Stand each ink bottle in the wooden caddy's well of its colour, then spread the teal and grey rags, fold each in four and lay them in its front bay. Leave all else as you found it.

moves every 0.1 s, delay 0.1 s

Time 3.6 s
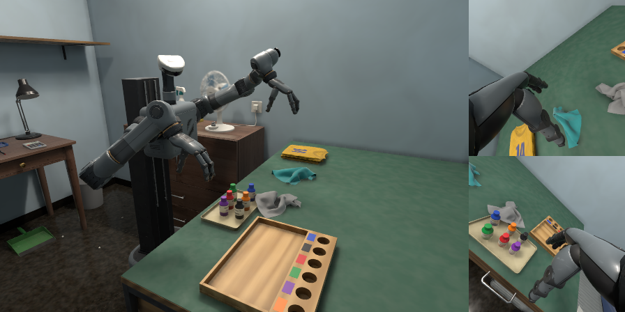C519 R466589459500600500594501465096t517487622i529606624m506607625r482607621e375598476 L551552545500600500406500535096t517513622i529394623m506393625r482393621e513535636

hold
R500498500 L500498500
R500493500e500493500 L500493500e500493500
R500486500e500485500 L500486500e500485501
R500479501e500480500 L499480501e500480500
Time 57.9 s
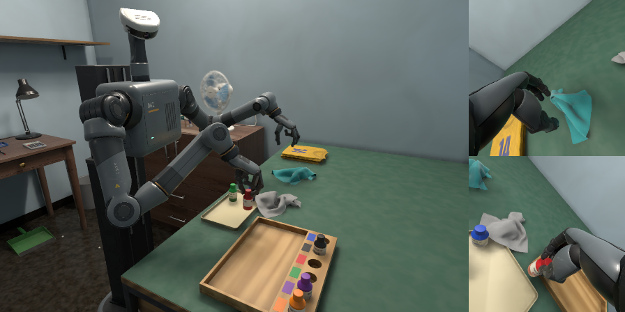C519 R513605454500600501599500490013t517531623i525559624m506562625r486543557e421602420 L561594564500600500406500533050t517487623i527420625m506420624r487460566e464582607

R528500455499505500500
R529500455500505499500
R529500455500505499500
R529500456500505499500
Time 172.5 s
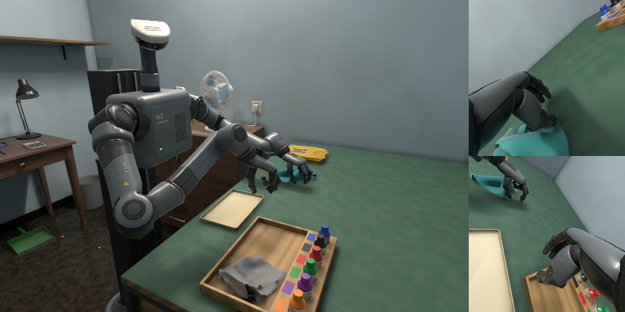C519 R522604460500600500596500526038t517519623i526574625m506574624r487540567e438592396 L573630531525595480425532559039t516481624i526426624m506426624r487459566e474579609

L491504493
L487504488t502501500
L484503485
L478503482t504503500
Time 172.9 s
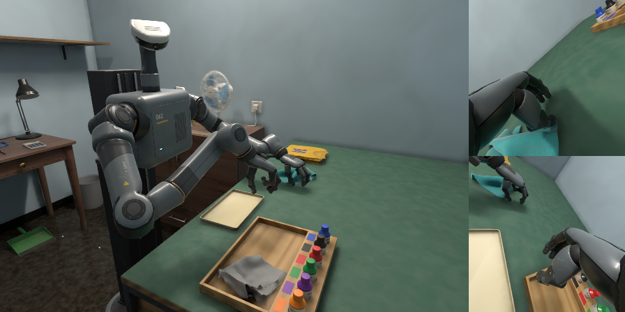C519 R522604460500600500596500526039t517519623i526575625m506574624r487540567e438592396 L569630527525595481426531559036t515478623i526426624m506425624r487459566e471583608

L474502480t504504501
L471502480t504505501
L471502480t503506501
L471502480
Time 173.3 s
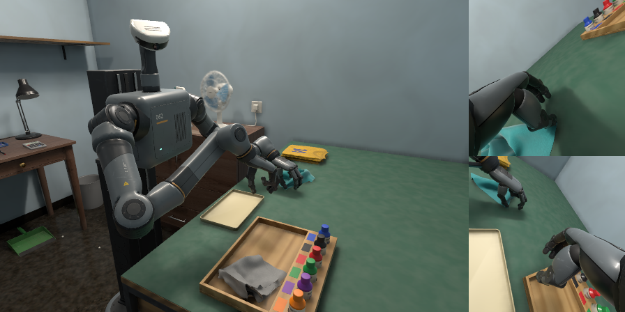C519 R522604460500600500596500526039t517519623i526575625m506574624r487540567e438592396 L557630519525595481426532559037t517479623i526426624m506425624r487459566e464590605

L471502480t502506501
L475502482t502506501
R501500502 L480501486
R505503513500497500500 L488490492
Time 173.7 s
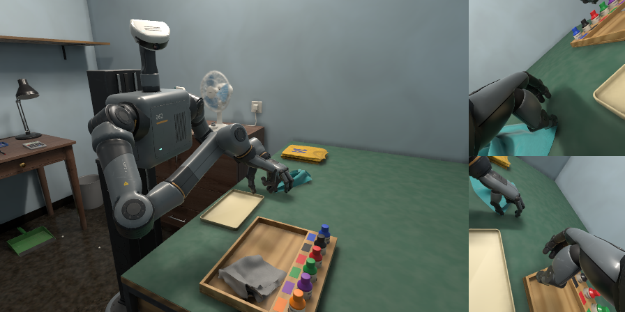C519 R522604460500600500596500526039t517519623i526575625m506574624r487540567e438592396 L547630511525595481425531559039t518481624i526426624m506425624r487459566e458595602

R511506526500493500500 L495478498
R515508535500491500500 L500469503t499500500
R516509539500491500500 L501469508500501501500t498497499
R517508540501491500500 L503478522503505503500
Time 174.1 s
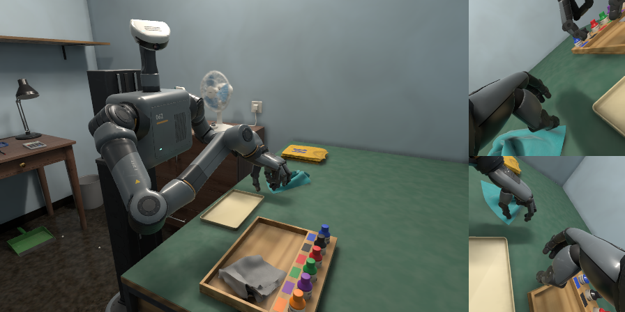C519 R528608474500600500593500538039t517519623i526575625m506575624r487540567e447592403 L546619512524595481425531559042t518484624i526426624m506425624r487459566e460591605

R517506541501490500500 L505489538506509505500
R517506543500490500500 L506495548507512506500
R518507543500491500500 L507497553507513506500
R518506543501491499500 L507497553507512506500e499440515
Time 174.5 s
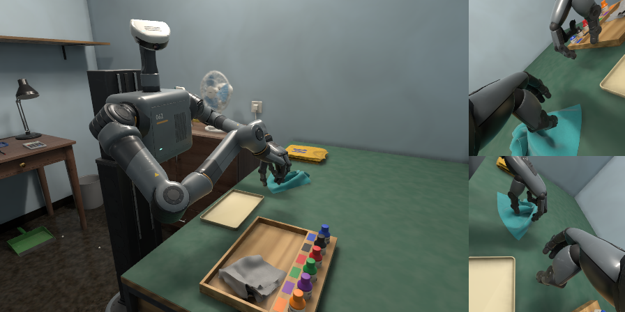C519 R535611492499600500586501551039t517519623i526575625m506575624r487540567e459590414 L548616532514598487435519573039t517481623i526426624m506425624r487459566e463563618

R518506543501491499500 L507497552507512506500e498464506
R518506543501491499500e526480523 L507498552508513507500
R518506541500491499500e525477522 L507498551507512507500
R515505533500493500500 L506498542505510506500
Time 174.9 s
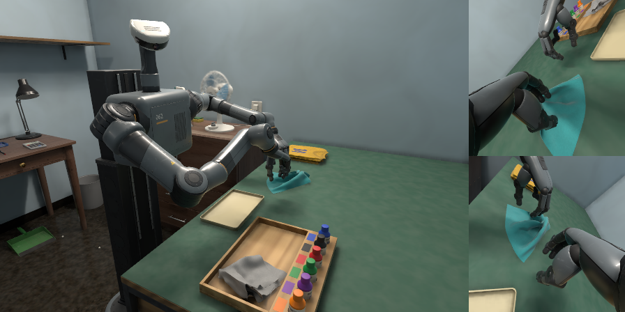C519 R543613511500600500578501562039t517519623i526575625m506575624r487540567e470583426 L551614554504600496448506585039t517481623i526426624m506425624r487459566e462552620

R510503524501495500500 L504499530504508504500
R505501512501497499500 L501500516503504502500
R501500503
L499500500
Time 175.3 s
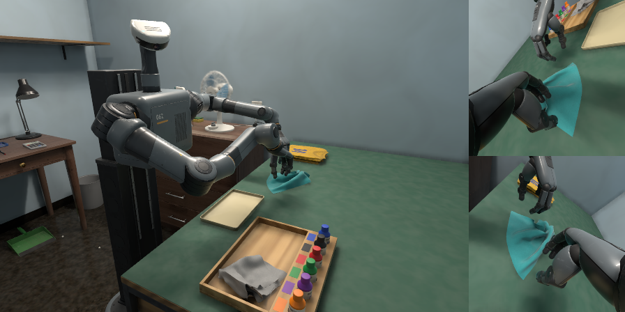C519 R546614517499600500575501566039t517519623i526575625m506575624r487540567e473581431 L552614563501600499454501589039t517482623i526426624m506425624r487459566e462553620

hold
hold
hold
hold
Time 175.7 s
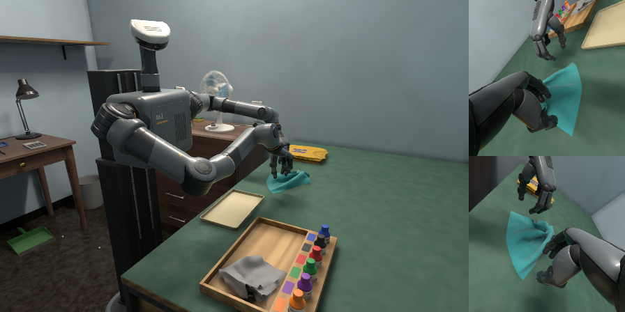C519 R546614517500600500575500566039t517519623i526575625m506575624r487540567e473581431 L552614563500600500454500589039t517482623i526426624m506425624r487459566e463553620

R500505501 L500505501500498500500
R500511503500499500500 L500511502500495500500
R499519507500498500500 L500519503500491500500
R499524509500498500500 L501524504500489500500e497496501
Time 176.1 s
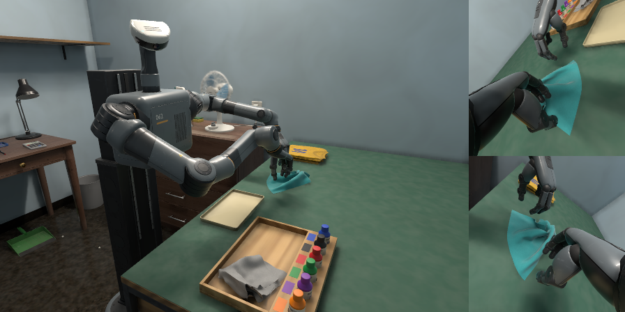C519 R546619519500600500574500567039t517519623i526575625m506575624r487540567e472582432 L553619564500600500447500585039t517482623i526426624m506425624r487459566e462554620

R499526509 L501526504500488500500
R500526508500499500500 L501525503500489500500
R500522505 L500522502500493500500
R500518502 L499517501
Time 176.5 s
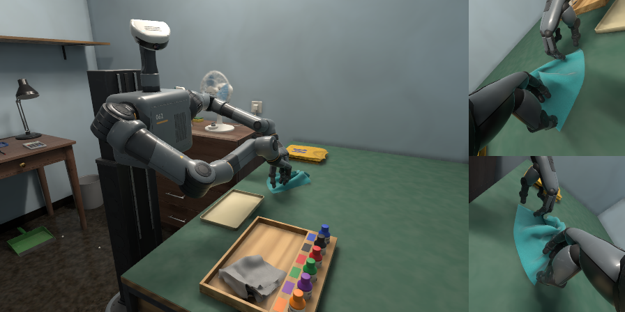C519 R546630522499600500573501568039t517519623i526575625m506575624r487540567e471585436 L553630565500600500435500576039t517482623i526426624m506425624r487459566e462553620

R500512501 L499512500
R499508500 L500508500
hold
Rm500501501 Lt500496500i500501500m500501500
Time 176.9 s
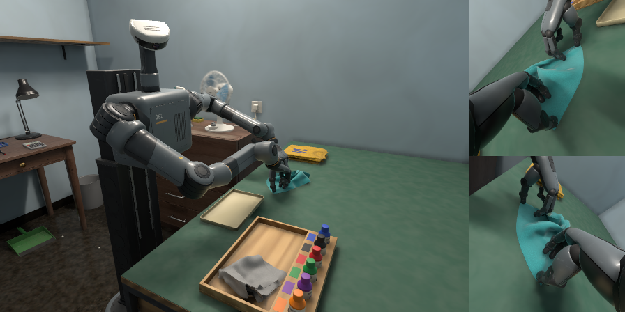C519 R545633522500600500573500568038t516520623i526575625m506574624r487540567e470586437 L553632565500600500435500576040t517482623i526426624m506426624r487459566e463554620

Lt500491499i500504499m500504499r500500498
Ri500499500 Lt501485498i499507499m500506499r500500497
Rt501499501
Lt501490499i500503500r500500497
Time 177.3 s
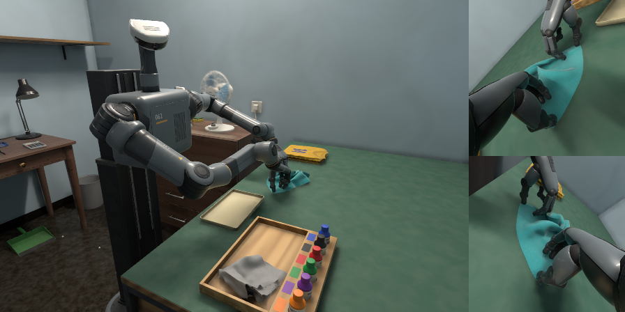C519 R546633522500600500573500568038t516520623i526575625m506574624r487540567e470586437 L553632565500600500435500576026t517474622i525432624m506431623r487459564e463554620

R500505500500499501500m500500501 Lt500496500i500502500m500502500r500500497
Rt500505500i500495500m500495500 L500504500t500493499i500505500m500504500
Lt501488497i499507499m500507499r500500497
R500505499i500495500m500495500 Lt501487497i499508499m500507499
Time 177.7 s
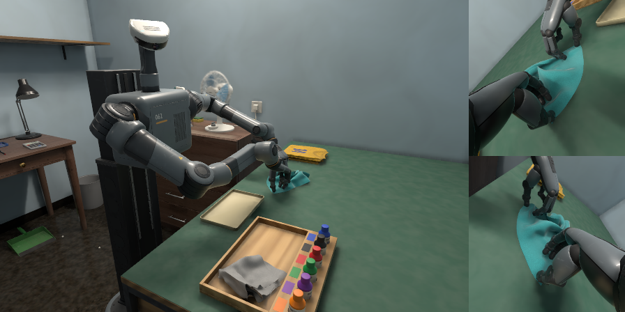C519 R545632523500600500572500569034t516520624i526571625m506571625r487540567e470586437 L553632565500600500435500576015t518466621i525435624m506435623r487459561e463554620

Rt501501500i500495500m500495500 Lt501490498i499508499m500506499r500499497
Ri500495500m500495500 Lt500494499i499507499m500504499
R501505500i499495500m500495500 L499504503t500496499i499507499m500504499r500499498
Ri499494500m500495500 Lt500496499i499506499m500504500r500499498
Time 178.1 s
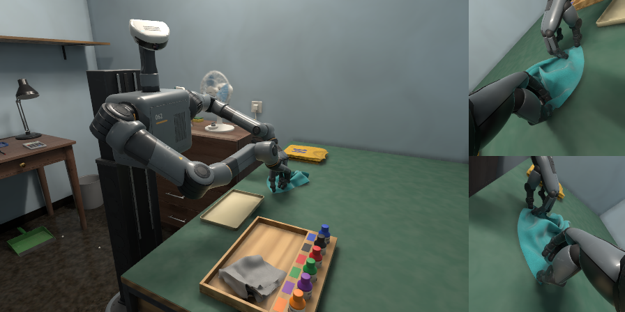C519 R546632523500600500573500569030t516520624i525567625m506566625r487540567e470586437 L553633565501600499435501576000t518456619i525441623m506442622r487458558e463554620

Ri499494500m500495500 Lt500496499i500506499m500504500r500499499
Ri499493500m500495500 Lt500495499i499507499
Ri500498499m500495500 L499504502t500494498i499507498m500504499
Rm500495500 Li499508498
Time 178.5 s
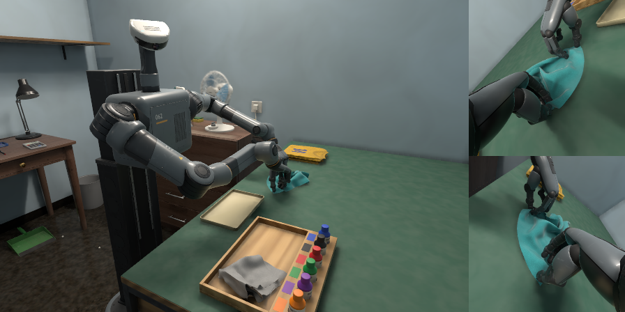C519 R546632523500600501572499569025t517520624i525565626m506560625r487540567e470586437 L553632565501600499435501576000t518456620i525442624m506444622r486457557e463554620

Rm500494500 Lt501493498m500505499
R500505498m500494500
Rm500494500 Lt501492497i499509497m500505498
Rm500494500 Lt501491497m500505498
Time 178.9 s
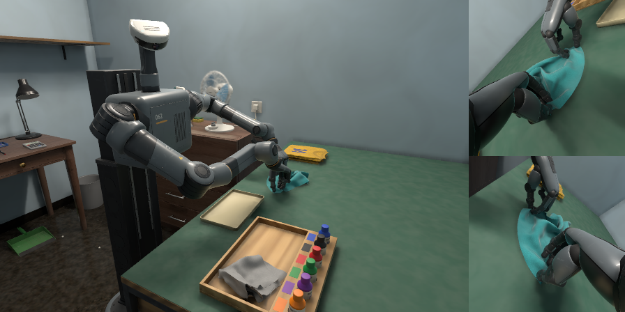C519 R546632523500600501572500569021t517521624i525564625m506553625r487540567e470586437 L553632565501600499435501576000t518457621i524442624m506445623r486457557e463554620

R500505499m500494500
Rt500508499i500498500m500498499r500500499
Rt501515498i499494499m500496497r500500497
Rt502522495i499490497m500493495 Lm500506498
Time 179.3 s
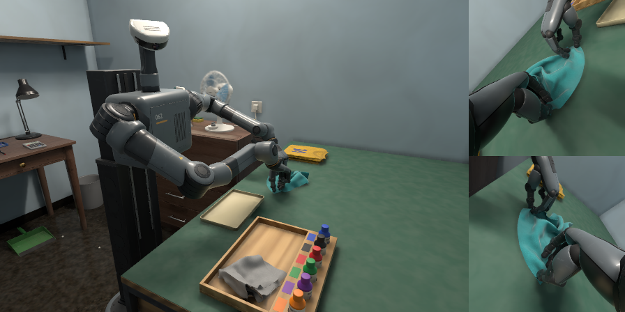C519 R545633523500600500572500569014t517524624i525562625m506549624r487540566e470586437 L553632565501600499435501576000t518456621i524442624m506445623r486457557e463554620

Rt502521495i499490497m500493496r500500497 Li499510497
Rm500494498r500500497
Rr500500497 L499505502m500506497
Rt501513496i500497500m500493497r500500497 Lt501490496
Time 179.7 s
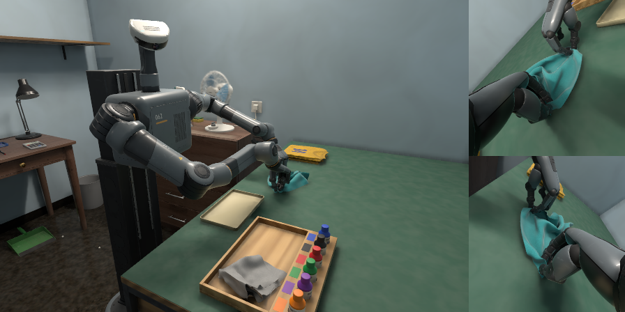C519 R545633522500600500573500569000t518534622i524554622m506546623r487540562e470586437 L553632565501600499435501576000t518457621i524443625m506445623r486457557e463554620

Rt501514496m500492497r500500497
Ri500496499
Rt501515495i500496499r500501497
Rt501516495i500495499
